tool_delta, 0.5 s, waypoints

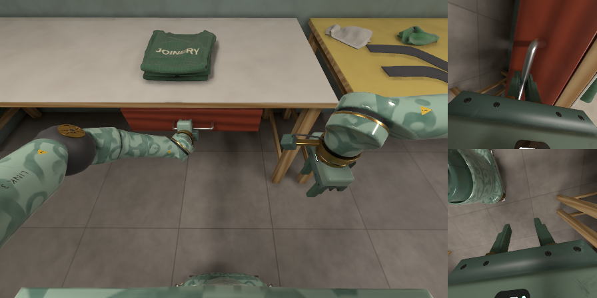R 206 419 196, 0 100 -1, 1 1 100, 48. L -140 591 521, 0 51 86, 0 -86 51, 12. Base. Head 0 55. Camera 1287, 0 82 57, 100 0 0

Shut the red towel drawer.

R500500500 L502514514499501500488 B500500500
